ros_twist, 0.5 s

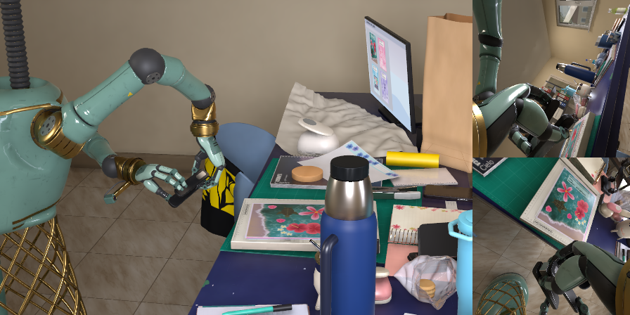R 385 -203 112, -34 44 -83, 38 -74 -55, 15, tips 13 24 104, 17 51 105, 3 52 105. L 312 -222 101, 48 -69 -55, 5 64 -76, 51, tips 13 -9 105, 18 -72 106, 4 -72 105. Camera -452 -1695 773, 50 80 -34, 84 -54 -3

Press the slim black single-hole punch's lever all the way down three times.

right_twist: {linear: {x: 0.000, y: 0.000, z: 0.000}, angular: {x: 0.00, y: 0.00, z: 0.00}}
right_gripper: {position: 0.000}
right_thumb: {thumb_x: -0.003, thumb_y: 0.000, thumb_z: 0.002}
right_index: {index_x: 0.000, index_y: 0.000, index_z: 0.000}
right_middle: {middle_x: 0.000, middle_y: 0.000, middle_z: 0.000}
left_twist: {linear: {x: -0.001, y: 0.004, z: -0.006}, angular: {x: 0.00, y: 0.00, z: 0.00}}
left_gripper: {position: 0.003}
left_thumb: {thumb_x: 0.005, thumb_y: -0.057, thumb_z: -0.016}
left_index: {index_x: -0.002, index_y: 0.038, index_z: -0.008}
left_middle: {middle_x: 0.000, middle_y: 0.020, middle_z: -0.004}
